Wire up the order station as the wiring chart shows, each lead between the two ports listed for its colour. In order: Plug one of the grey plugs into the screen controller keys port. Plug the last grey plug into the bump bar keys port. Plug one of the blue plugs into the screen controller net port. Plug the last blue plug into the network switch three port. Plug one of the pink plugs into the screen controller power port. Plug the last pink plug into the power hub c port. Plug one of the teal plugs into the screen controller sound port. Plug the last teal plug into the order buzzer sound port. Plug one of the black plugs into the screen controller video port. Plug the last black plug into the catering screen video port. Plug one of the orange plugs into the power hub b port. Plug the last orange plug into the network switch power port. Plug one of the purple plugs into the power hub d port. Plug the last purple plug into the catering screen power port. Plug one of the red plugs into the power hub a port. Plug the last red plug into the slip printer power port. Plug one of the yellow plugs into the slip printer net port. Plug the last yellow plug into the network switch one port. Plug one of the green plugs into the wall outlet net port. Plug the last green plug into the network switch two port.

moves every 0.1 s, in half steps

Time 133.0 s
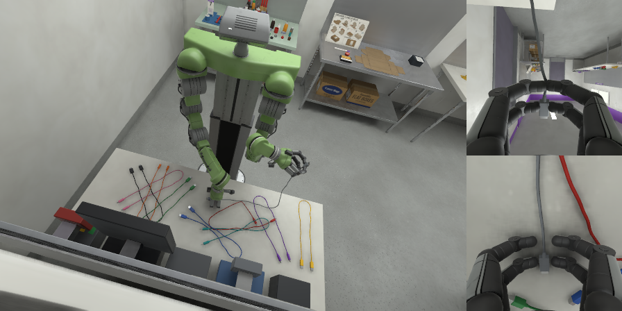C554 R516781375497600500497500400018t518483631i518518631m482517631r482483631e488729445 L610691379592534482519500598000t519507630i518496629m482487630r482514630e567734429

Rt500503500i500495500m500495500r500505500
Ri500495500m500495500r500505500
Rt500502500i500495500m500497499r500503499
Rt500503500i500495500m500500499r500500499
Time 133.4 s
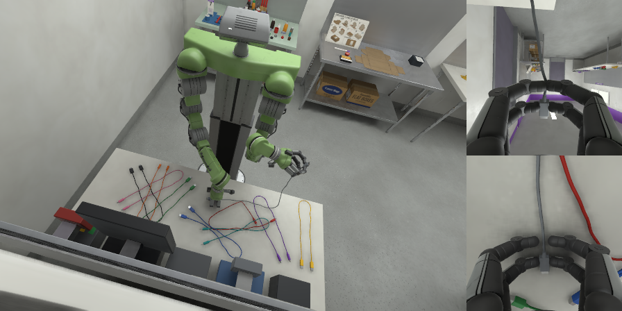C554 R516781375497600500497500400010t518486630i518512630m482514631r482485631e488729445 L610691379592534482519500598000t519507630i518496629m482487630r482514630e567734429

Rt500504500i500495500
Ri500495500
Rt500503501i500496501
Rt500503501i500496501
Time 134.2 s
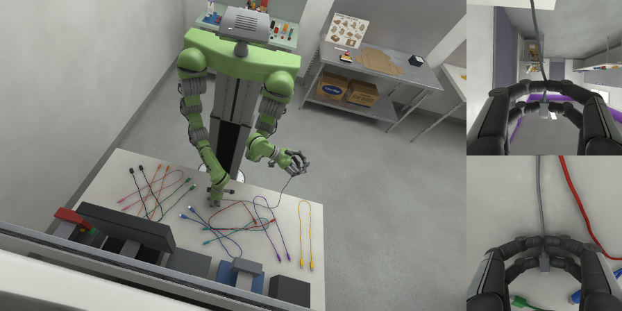C554 R516781375497600500497500400000t518491632i518506632m482515631r482485631e488729445 L610691379592534482519500598000t519507630i518496629m482487630r482514630e567734429

Rt500515488i500476481m500476484r500524484
Rt500523479i500468467m500468472r500533472
Rt500523480i500467467m500468472r500533471
R500494502i500468468 L492500501500504500500
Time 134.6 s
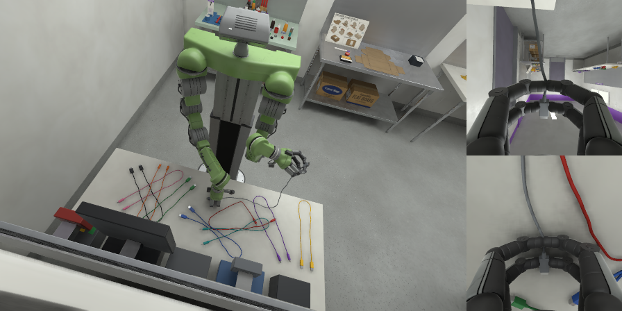C554 R516782375496600500497500400000t518494628i518504629m482513629r482486630e488729445 L610691379592534482519500598000t519507630i518496629m482487630r482514630e567734429

R500482502t500520483i500469470m500467472r500534471 L482500498502508502500
R494466503500494500500 L467502492502518504500
R484450502500486502500 L447504484501526506500
R457446503499462506500 L430506478503534506500
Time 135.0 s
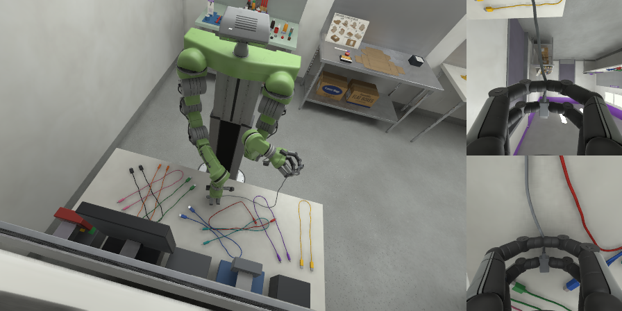C554 R514773375496600499505499400000t518494629i518504629m482513630r482486630e488727445 L601692375587538469534500594000t519507630i518496629m482487630r482514630e566734430

R427450504499436510500 L417506473503542508500
R409454504497420512500 L413506472505544511500
R405454504494414513500 L411506472505544511500
R403454505492414513500 L411508470507546509500
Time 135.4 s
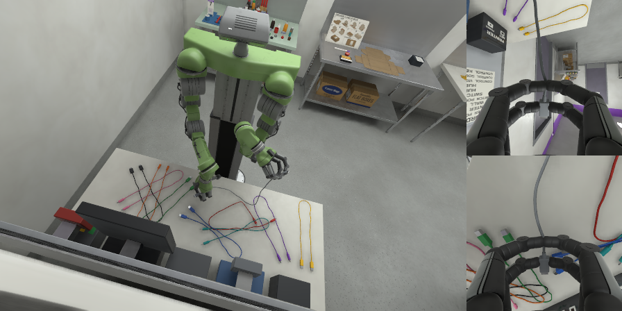C554 R495764375490599492559499419000t518494629i518504629m482513630r482486630e483722451 L582694368571544445561500579000t519507630i518496629m482487630r482514630e563733432

R403454505490414513500 L413508468507546509500
R409452502489414511500 L413508468507546509500
R418446499489414509500 L413508468507546507500
R433428490481438512500 L413508468509546505500
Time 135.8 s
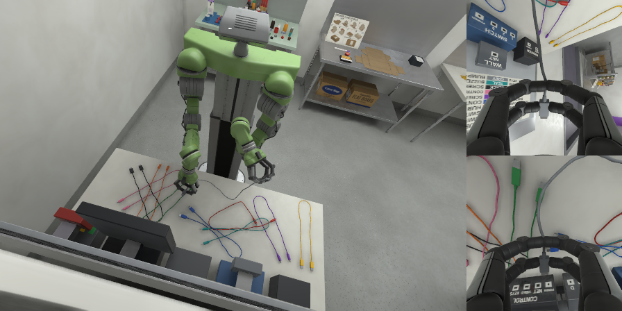C554 R477753374493597477595499468000t518494629i518504629m482513630r482486630e478719460 L563696360547551428584499555000t519507630i518496629m482487630r482514630e559732430

R450406482468472513500e496500516 L413506468509546505500
R469390474462498514500e500508502 L415506468509546505500e484492482
R483384470462508514500 L415506468509546505500e486492480
R494380465462510514500 L415508466509546505500
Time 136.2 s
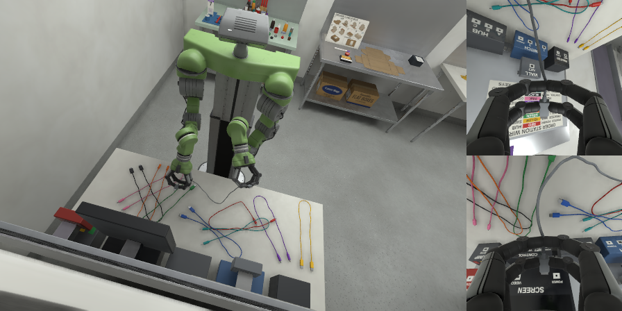C554 R470729368485587452596500471000t518494629i518504629m482513630r482486630e478719461 L544698353521558421597499525000t519507630i518496629m482487630r482514630e555731427

R494384465462510512500 L415508466510546503500
R494384467462508512500 L421506467510542503500
R493392469464508512500e508500467 L431506472508538503500e492496479
R497414475471506511500 L448504480506528501500
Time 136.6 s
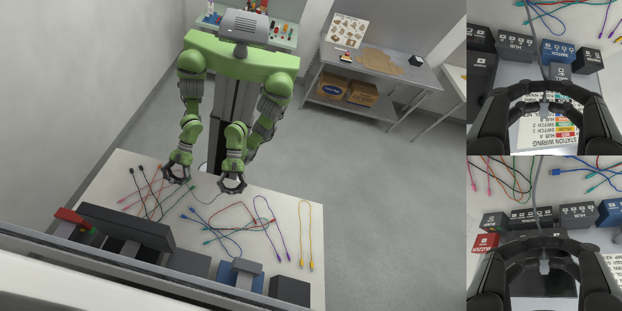C554 R469705360475570433594500465000t518494629i518504629m482513630r482486630e479717456 L527700346497563423600500496000t519507630i518496629m482487630r482514630e551729421

R498442484479504508500 L469502489504518500500
R499468494489502505500 L487498494502510500500
R500486500 L496498500
L500498502500502502500
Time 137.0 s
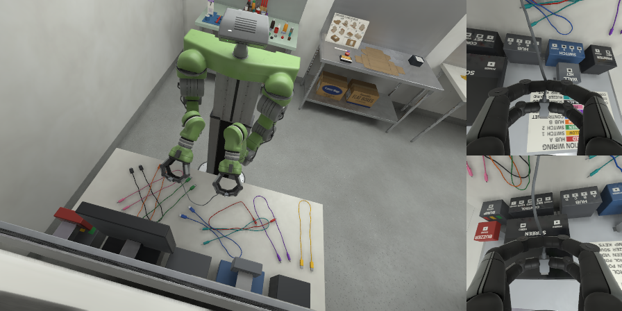C554 R468700358472565429593500464000t518494629i518504629m482513630r482486630e480717453 L524700345493565424600499490000t519507630i518496629m482487630r482514630e550728419

hold
hold
hold
hold
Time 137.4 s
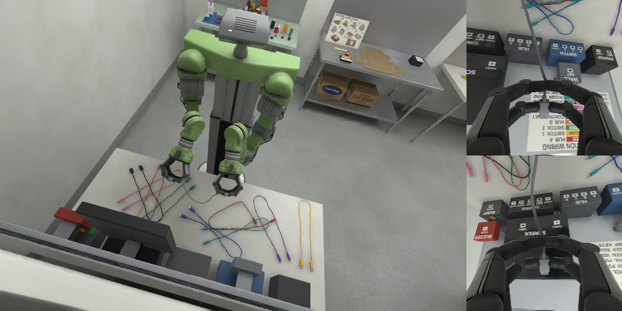C554 R468700358472565429593500464000t518494629i518504629m482513630r482486630e480717453 L524700345492565424599500490000t519507630i518496629m482487630r482514630e551728418

hold
hold
hold
hold
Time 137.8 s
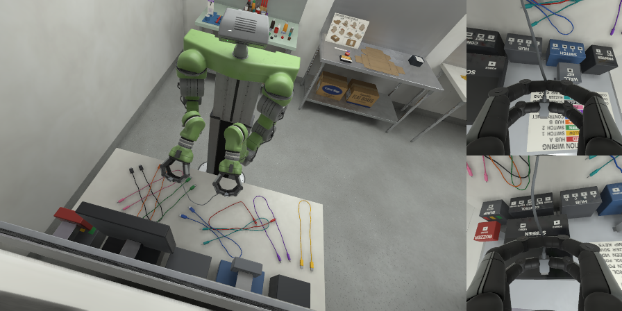C554 R468700358472565429593500464000t518494629i518504629m482513630r482486630e480717453 L524700345492565424599500490000t519507630i518496629m482487630r482514630e551728418

hold
hold
hold
hold
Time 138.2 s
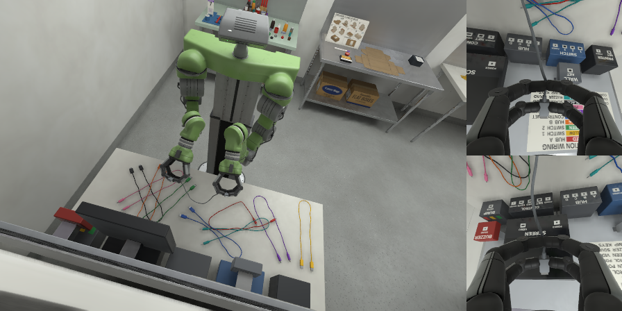C554 R468700358472565429593500464000t518494629i518504629m482513630r482486630e479717453 L524700345492565424599500490000t519507630i518496629m482487630r482514630e551728418

hold
hold
hold
hold
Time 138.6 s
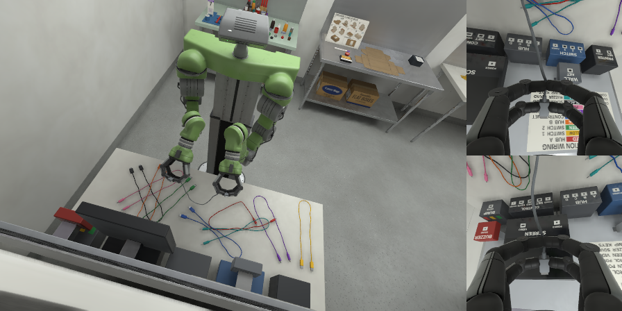C554 R468700358472565429593500464000t518494629i518504629m482513630r482486630e479717453 L524700345492565424599500490000t519507630i518496629m482487630r482514630e551728418

hold
hold
hold
hold
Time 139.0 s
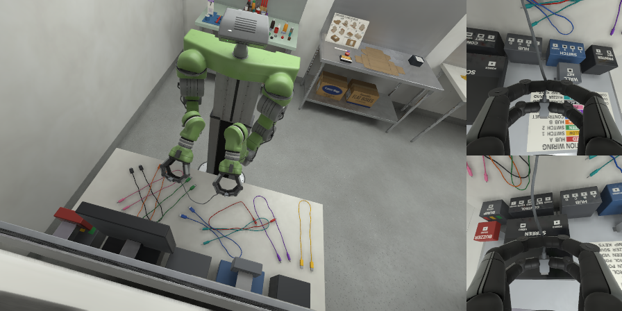C554 R468700358472565429593500464000t518494629i518504629m482513630r482486630e479717453 L524700345492565424599500490000t519507630i518496629m482487630r482514630e551728418

hold
hold
hold
hold
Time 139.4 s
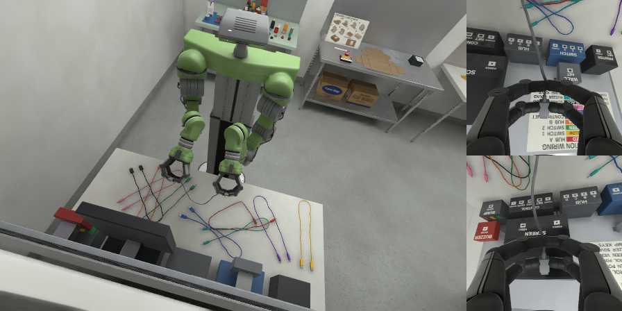C554 R468700358472565429593500464000t518494629i518504629m482513630r482486630e480717453 L524700345492565424599500490000t519507630i518496629m482487630r482514630e551728418

hold
hold
hold
hold
